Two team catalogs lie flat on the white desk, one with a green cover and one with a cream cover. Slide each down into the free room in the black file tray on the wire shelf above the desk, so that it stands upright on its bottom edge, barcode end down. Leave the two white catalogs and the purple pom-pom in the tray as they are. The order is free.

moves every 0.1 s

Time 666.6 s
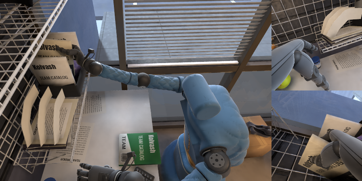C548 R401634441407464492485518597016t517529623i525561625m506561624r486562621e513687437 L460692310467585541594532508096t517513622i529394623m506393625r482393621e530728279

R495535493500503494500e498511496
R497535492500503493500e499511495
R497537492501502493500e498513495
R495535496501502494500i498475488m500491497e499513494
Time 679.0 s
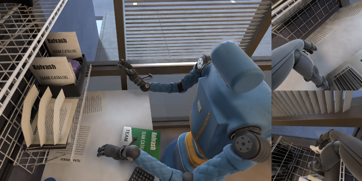C548 R481680463439427468462492592052t517512624i527581625m506581625r484581621e587738472 L465748351481597512595521476096t516513622i529394623m506393625r482393621e565726305

R534507488509510509500 L501498523500498500500e492496506
R535509487510509509500 L502498521501498500500t502500500e492494503
R536511485512508509500 L504498521502498500500e493495503
R537513482514508509500 L504498520502497500500e494495503
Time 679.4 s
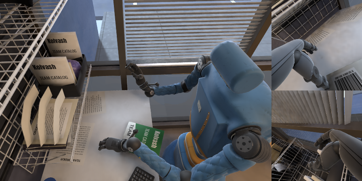C548 R496685457444425464477473593052t517512624i527581625m506581625r484581621e595739474 L466747360481597513595522479096t517512622i529394623m506393625r482393621e562725307

R538516479515507508500 L504498515502497501500t501501500e496497502
R539518477516506508500 L503497509503498501500e498498500
R538521474518506507500 L501493500503498501500
R536525471518505506500 L498485493503498501500
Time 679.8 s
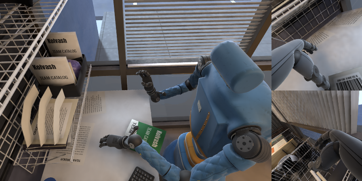C548 R513694446448430451490448585052t517512624i527581625m506581625r484581621e605739478 L466745363479596516596524483096t518513622i529394623m506393625r482393621e561724307

R533528470518503507500 L499474493504498500500
R530530469518502507500 L501464496504497500500t499500500
R526533470518500506500 L500459491504496501500
R522536470519499506500 L498459480504496502500
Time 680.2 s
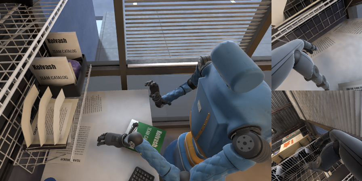C548 R526708432453440435497427568052t517512624i527581625m506581625r484581621e610738480 L465730359477595521596526490096t517513622i529394623m506393625r482393621e559721305

R519539471519498506500 L496460470504496502500
R517540473519497506500 L495461464505496502500
R516541474519496504500 L495462460505497502500
R516541475518496503500 L495464458505497502500
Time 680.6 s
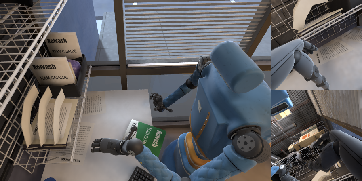C548 R533725421460455420500413549052t517512624i527581625m506581625r484581621e608738481 L463715346473593526596529496096t517513622i529394623m506393625r482393621e558717297

R518540475518495503500 L496466457506497502500
R518539475519495502500 L496467456506498503500e500486475
R516537475519495501500 L496468455506498503500
R515533474519494500500 L497469454507498503500
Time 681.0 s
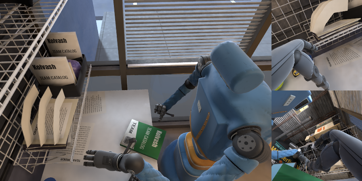C548 R541746408468481407500402520052t517512624i527581625m506581625r484581621e606738481 L461699324468588534594533503096t517513622i529394623m506393625r482393621e558711286

R511526472519494500500 L498469454507498503500
R506520472517495500500 L499472457506498503500
R503511482510497500500 L500482474504499502500
L500493492
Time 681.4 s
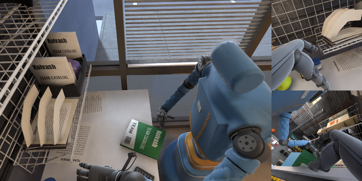C548 R544754398474500403500400500052t517512624i527581625m506581625r484581621e604738481 L460690309464584540593536508096t517513622i529394623m506393625r482393621e560707279

hold
hold
hold
hold
L502500501
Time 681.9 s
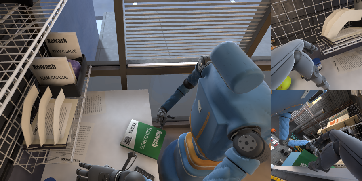C548 R544754398474500403500400500052t517512624i527581625m506581625r484581621e604738481 L460690310464584540593536508096t517513622i529394623m506393625r482393621e559706279

hold
L501499501
hold
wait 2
R493499484
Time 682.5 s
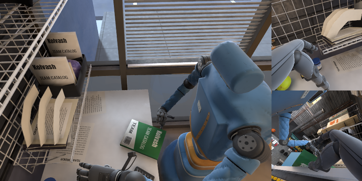C548 R544754398474500403500400500052t517512624i527581625m506581625r484581621e604738481 L460691310464584540593536508096t517513622i529394623m506393625r482393621e560707279

R485498467
R485498463
R490499467
R494499473501500500500
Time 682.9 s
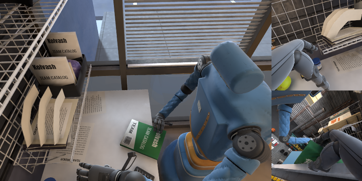C548 R538754382474500403500400500052t517512624i527581625m506581625r484581621e598741471 L460691310464584540593536508096t517513622i529394623m506393625r482393621e560707279

R495499479t500504500i500497500m500497500r500497500
R496499486t500506500m500499500r500496500
R498499492t501518498i499491499m500495499
R500498496t500503500i500497500m500499500r500499500
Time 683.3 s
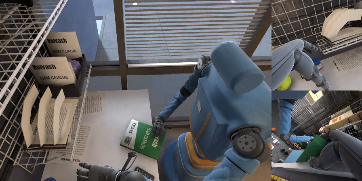C548 R536754376474500403500400500036t517524623i526574625m506577624r485577621e595742466 L460691310464584540593536508096t517513622i529394623m506393625r482393621e560707279

Rt500496500i500501500m500499500
hold
Rt500501500i500496500m500498500r500497500
Rm500495500r500495500
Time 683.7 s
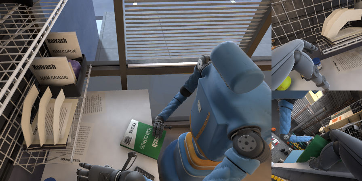C548 R536754376474500403500400500040t517519623i526574625m506576624r485576621e595742466 L460691310464584540593536508096t517513622i529394623m506393625r482393621e560707279

Rt500504500i499494500r500495500
R501499501t500504500i499494500m500495500r500495500
Ri499494500m500495500r500495500
Rt499503500i499494500m500495500r500495500
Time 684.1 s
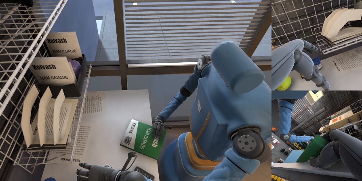C548 R536754376474500403500400500028t517523623i525567625m506570624r485569621e595742466 L460691310464584540593536508096t517513622i529394623m506393625r482393621e560707279

Rt499503500i499494500m500495500r500495500
Rt500504500i499494499m500495500r500495500
Rt500504500i499493499m500495500r500495500
Rt500504500i500499499m500495500r500495500
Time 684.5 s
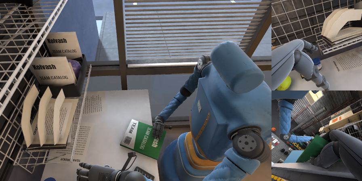C548 R536754376474500403500400500020t517526624i525562625m506563624r486563621e595742466 L460691310464584540593536508096t517513622i529394623m506393625r482393621e560707279

Rt500499500m500495500r500495500
Rt500501500i500498500m500501500r500499500
Rt502516496i499490497m500497498r500497499
Rt503530490i499482494m500493497r500495498
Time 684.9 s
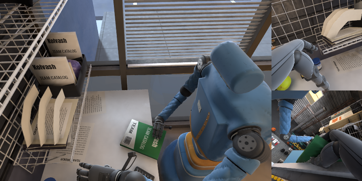C548 R536754376474500403500400500017t517528624i525561625m506562624r486562621e595742466 L460691310464584540593536508096t517513622i529394623m506393625r482393621e560707279

R501498500499500499500t505538483i498477490m500489495r501494498
R500489501498500494500
R499478501496500489500t505537483m500489495r501493498
R496470503494500486500
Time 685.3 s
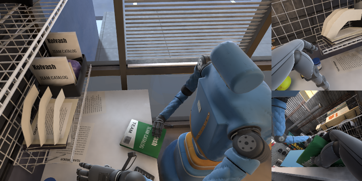C548 R535748376474500403488401503016t516529623i525561625m506561624r486561621e598742467 L460691310464584540593536508096t517513622i529394623m506393625r482393621e560707279

R495467503492500484500
R493467504492500484500
R491467505493500484500
R489468506493500483500
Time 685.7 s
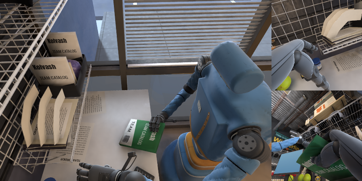C548 R531734378474496404464408513016t516529623i525561625m506561624r486561621e602741471 L460691310464584540593536508096t517513622i529394623m506393625r482393621e560707279

R487469506492500483500
R485470507492500484500
R484471508493500484500
R483473509493500484500
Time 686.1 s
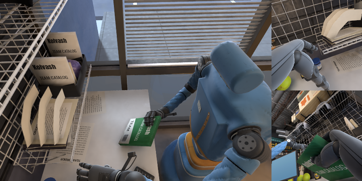C548 R524722381473493404441422522016t516529623i525561625m506561624r486561621e605741473 L460691310464584540593536508096t517513622i529394623m506393625r482393621e560707279

R481474509493501484500
R479474509493501484500
R478472510493500484500
R477468511492500484500
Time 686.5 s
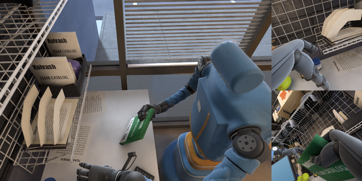C548 R514711385470491405424443529016t517529623i525561625m506561624r486559621e604741471 L460691310464584540593536508096t517513622i529394623m506393625r482393621e560707279

R478467511493501485500
R487478507496501491500i498477490m500491497
R496490502
hold
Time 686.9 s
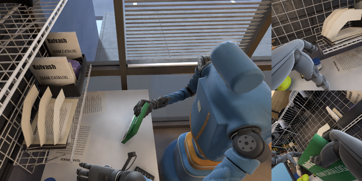C548 R509704387469490406417454532015t518529623i525561625m506560624r486559621e603743467 L460691310464584540593536508096t517513622i529394623m506393625r482393621e560707279

hold
R495484517498504500500
R488470533496507499500
R486465539495508498500
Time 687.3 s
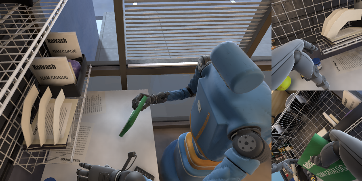C548 R505696396462487408419457539015t518529623i525561625m506560624r486558621e604743466 L460691310464584540593536508096t517513622i529394623m506393625r482393621e560707279

R486467538495509498500
R487468537495509498500
R488468536495509498500
R488468535495509498500
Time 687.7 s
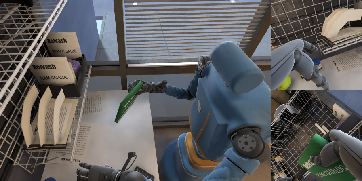C548 R499684411451484414423462551015t518529623i525561625m506560624r486558621e602744460 L460691310464584540593536508096t517513622i529394623m506393625r482393621e560707279

R489468534495509498500
R489469533495510498500e479498484
R490470532495510498500e476496494
R490470531494510498500e473495501
